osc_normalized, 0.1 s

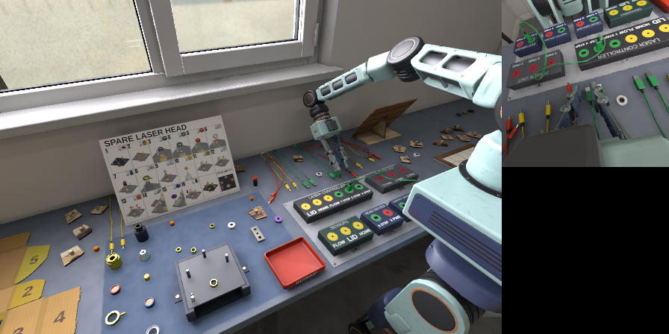R 463 -18 43, -71 0 -70, 1 100 -1, 23. Base. Camera -118 592 587, 76 -32 -57, -41 -91 -4

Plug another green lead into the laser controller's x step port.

[0.033, -0.006, -0.006, 0.000, 0.000, -0.028, 0.67, 0.000, 0.000, 0.000]
